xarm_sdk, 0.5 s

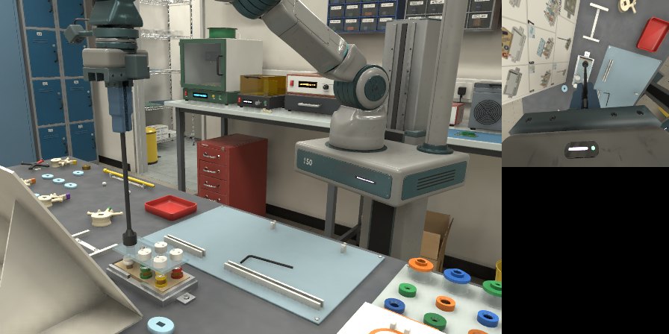R 712 52 268, 0 0 -100, -80 -59 0, 7. Camera 922 724 385, -56 -79 -27, -82 57 2
arm.set_servo_cartesian([712.1, 51.9, 268.5, -179.9, 0.0, -53.6])
arm.set_gripper_position(55)

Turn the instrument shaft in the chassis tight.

arm.set_servo_cartesian([712.2, 52.4, 268.2, -180.0, 0.0, -115.2])
arm.set_gripper_position(2)
